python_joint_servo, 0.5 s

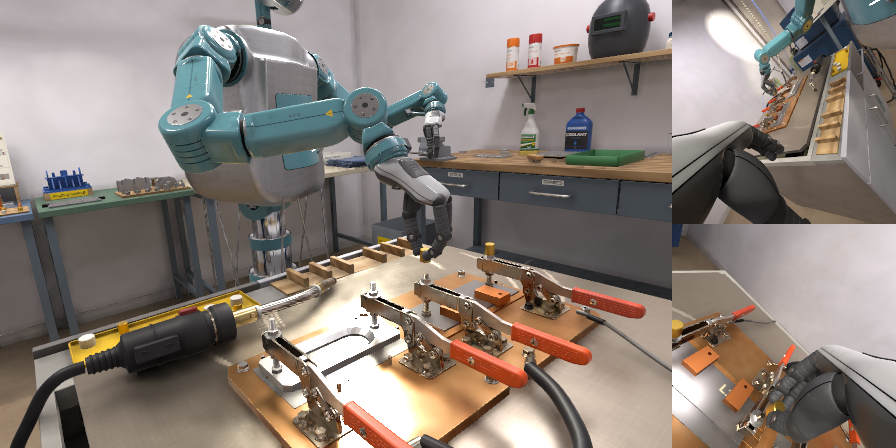R joints 37 49 -33 91 27 -73 53, 548 -416 927, 0 0 -100, 88 -48 0, 7, tips 14 35 124, 24 57 125, 6 58 125. L joints 25 53 -11 102 97 -82 -55, 424 285 1004, 4 -17 -98, -24 96 -18, 96, tips 15 12 123, 21 -106 124, 4 -106 125. Torso joints 370. Base. Camera 670 -1003 1119, -40 88 -24, 92 40 -6
right.servo_j([0.653, 0.859, -0.579, 1.585, 0.478, -1.281, 0.926])
right.gripper.move(0.007)
right.move_thumb(0.014, 0.035, 0.124)
right.move_index(0.024, 0.057, 0.125)
right.move_middle(0.006, 0.058, 0.125)
left.servo_j([0.441, 0.920, -0.191, 1.780, 1.689, -1.429, -0.964])
left.gripper.move(0.096)
left.move_thumb(0.015, 0.012, 0.123)
left.move_index(0.021, -0.106, 0.124)
left.move_middle(0.004, -0.106, 0.125)
torso.move(0.370)
base.move(0.000, 0.000, 0.000)

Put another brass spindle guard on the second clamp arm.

right.servo_j([0.646, 0.856, -0.612, 1.559, 0.466, -1.237, 0.950])
right.gripper.move(0.000)
right.move_thumb(0.015, 0.044, 0.121)
right.move_index(0.023, 0.052, 0.124)
right.move_middle(0.006, 0.054, 0.123)
